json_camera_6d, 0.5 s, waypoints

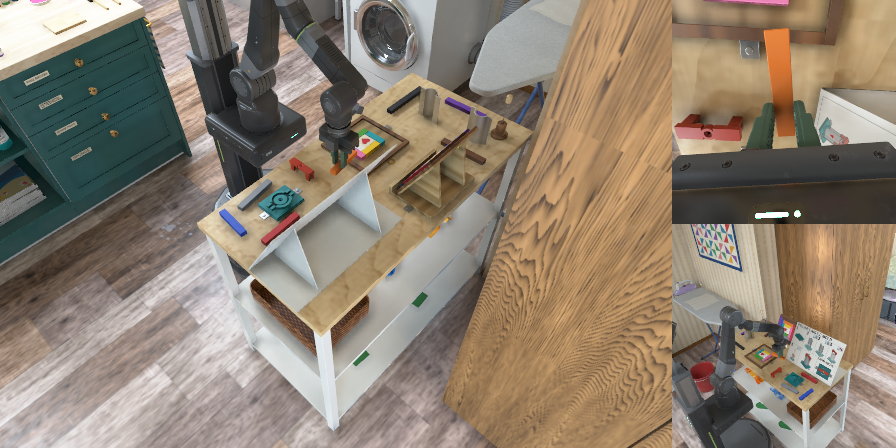R 11 -188 1483, 3 63 77, 81 44 -39, 21. Base. Camera 1949, -4 -63 -78
{"arm": {"position": [0.011, -0.188, 1.483], "rotation": [0.588, -0.635, 0.501, 0.808, 0.441, -0.391], "gripper": 0.021}, "base": [0.000, 0.000, 0.000]}

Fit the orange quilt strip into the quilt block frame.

{"arm": {"position": [0.096, -0.241, 1.530], "rotation": [0.664, -0.595, 0.453, 0.747, 0.499, -0.440], "gripper": 0.016}, "base": [0.000, 0.000, 0.000]}
